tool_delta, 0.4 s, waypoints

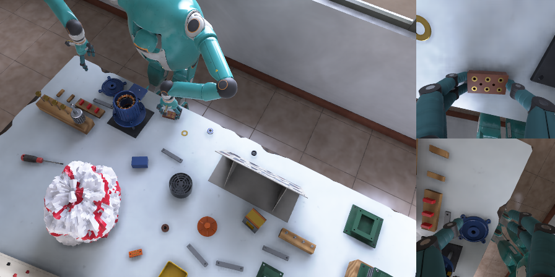R -575 1381 1162, 0 100 1, 10 -1 99, 79, tips 0 -49 146, 12 47 147, -12 47 147. L -145 1511 926, -1 100 1, -97 -1 25, 62, tips 0 43 146, 12 -36 146, -12 -37 146. Base. Camera 1529, 3 89 46, 100 -4 0

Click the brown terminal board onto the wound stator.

R500500500500500500467t500519484i500481484m500481484 L500501459500500502486t500482497i500516497m500516497 B500501500
